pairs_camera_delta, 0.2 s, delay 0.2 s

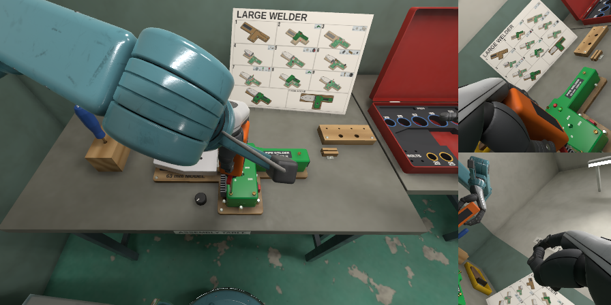R 404 -23 379, -68 -1 73, -49 -74 -47, 0, tips 33 78 95, 29 110 121, 6 40 65. L 5 2 353, 1 59 81, -25 78 -57, 35, tips 17 -21 124, 24 -71 125, 7 -71 125. Base. Head 6 53. Camera 1266, 0 -60 -80

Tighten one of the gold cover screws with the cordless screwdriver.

R: position x=+0 y=-1 z=+2 rotation rx=-0.1 ry=+0.0 rz=+0.0 thumb thumb_x=+0 thumb_y=+0 thumb_z=+0 index index_x=+0 index_y=+1 index_z=+0 middle middle_x=+0 middle_y=+0 middle_z=+0 | L: position x=-2 y=+5 z=+7 rotation rx=-0.6 ry=-0.5 rz=+0.5 grip=-15 thumb thumb_x=+3 thumb_y=-42 thumb_z=-17 index index_x=-2 index_y=+23 index_z=-7 middle middle_x=-1 middle_y=+22 middle_z=-9 | base forward=+0 left=+0 turn_left=+0.0 | head pan=+0.1 tilt=+0.0
